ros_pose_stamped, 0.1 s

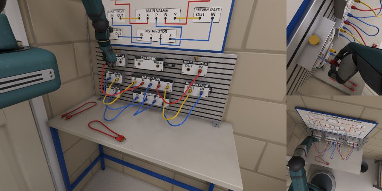R 645 223 272, 32 67 -67, 5 -72 -69, 0, tips 18 36 105, 19 57 107, 6 45 63. Camera -59 -391 466, 81 43 -39, 47 -88 2
pose: {position: {x: 0.6448, y: 0.2228, z: 0.2716}, orientation: {x: -0.914, y: 0.039, z: -0.160, w: 0.371}}
gripper: {position: 0.0001}
thumb: {thumb_x: 0.0177, thumb_y: 0.0356, thumb_z: 0.1051}
index: {index_x: 0.0185, index_y: 0.0568, index_z: 0.1074}
middle: {middle_x: 0.0062, middle_y: 0.0447, middle_z: 0.0629}

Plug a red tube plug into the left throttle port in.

pose: {position: {x: 0.6467, y: 0.2218, z: 0.2720}, orientation: {x: -0.914, y: 0.041, z: -0.159, w: 0.370}}
gripper: {position: 0.0000}
thumb: {thumb_x: 0.0204, thumb_y: 0.0519, thumb_z: 0.0976}
index: {index_x: 0.0237, index_y: 0.0382, index_z: 0.0930}
middle: {middle_x: 0.0062, middle_y: 0.0448, middle_z: 0.0629}
